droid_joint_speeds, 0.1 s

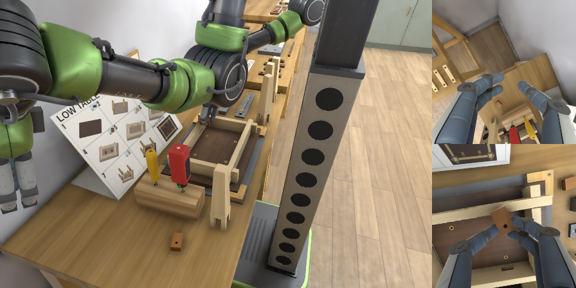R joints -41 -25 99 30 -47 117, 261 -32 849, 11 -5 -99, -7 -100 5, 15, tips 0 -16 144, 12 20 147, -12 12 146. L joints 73 10 110 47 -110 91, 297 626 1116, 16 20 -97, 85 -53 3, 24, tips 0 32 145, 12 -8 146, -12 -8 146. Torso joints 816. Base. Camera -54 781 1413, 26 -75 -61, -94 -33 0

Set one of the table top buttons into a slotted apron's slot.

[0.04, 0.10, -0.34, 0.28, 0.15, -0.38, 1.00, 0.000, 0.000, 0.000, 0.000, 0.000, 0.000, 0.000, 0.000, 0.000, 0.00, 0.00, 0.00, 0.00, 0.00, 0.00, 0.82, 0.000, 0.000, 0.000, 0.000, 0.000, 0.000, 0.000, 0.000, 0.000, 0.000, 0.000, 0.000, 0.00]
